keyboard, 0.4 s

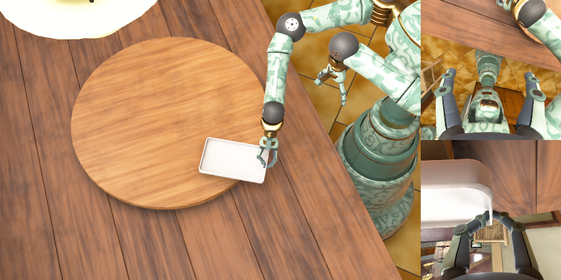R 109 1448 692, -11 77 -63, 98 -1 -18, 0, tips 0 -4 95, 0 4 96. L 263 1135 756, 0 100 0, -52 0 86, 83, tips 0 50 96, 0 -49 97. Camera 2318, -4 88 48, 100 4 0

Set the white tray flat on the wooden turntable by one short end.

R> a70 f1 w60 e10
